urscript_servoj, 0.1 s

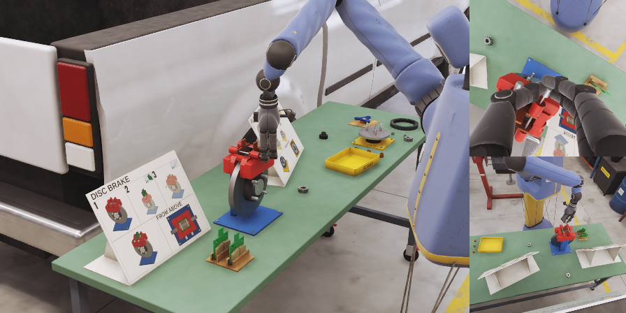R joints 137 38 -128 125 -70 27 81, 613 -232 275, -4 -7 -100, 5 100 -7, 0, tips 0 -13 175, 15 -2 172, -15 14 178. Torso joints 646. Base. Camera 537 1844 1125, 9 -92 -38, -100 -9 0
servoj([2.3879, 0.6553, -2.2328, 2.1751, -1.2177, 0.4733, 1.4214])
rq_move(255)
set_thumb([0.000, -0.013, 0.175])
set_index([0.015, -0.002, 0.172])
set_middle([-0.015, 0.014, 0.178])
set_torso([0.646])
set_base([0.000, 0.000, 0.0000])

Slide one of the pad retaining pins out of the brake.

servoj([2.3933, 0.6557, -2.2095, 2.2265, -1.2109, 0.4797, 1.4787])
set_thumb([0.000, 0.009, 0.164])
set_index([0.015, -0.008, 0.169])
set_middle([-0.015, -0.011, 0.167])
set_base([0.000, 0.000, -0.0001])
